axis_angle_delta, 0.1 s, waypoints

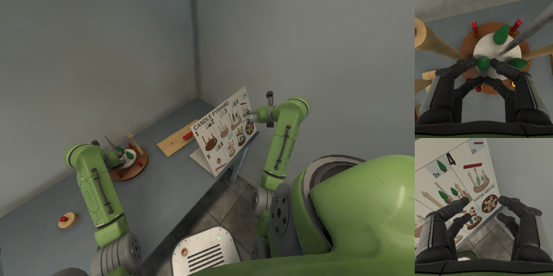R 517 -412 215, 70 -13 -71, -18 -98 0, 51, tips 18 -34 147, 18 34 147, -18 34 147, -18 -34 147. L 546 292 87, 46 12 -88, 26 -97 0, 21, tips 19 17 147, 18 -19 147, -18 -7 143, -18 7 143. Base. Camera 105 -24 673, 60 -20 -78, -31 -95 0

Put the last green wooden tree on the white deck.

right position: 0.0 0.0 0.0; rotation: 0.22 0.90 0.37 0.6; gripper: 5.2; thumb: 0.0 0.0 0.0; index: 0.0 0.1 0.0; middle: 0.0 0.1 0.0; ring: 0.0 -0.1 0.0
left position: 0.0 0.0 -0.8; rotation: 0.41 -0.91 0.04 0.8; gripper: 0.6; thumb: 0.0 -0.9 -0.3; index: 0.0 1.5 -0.5; middle: 0.0 0.2 -0.1; ring: 0.0 -0.2 -0.1
base: 0.0 0.0 0.0
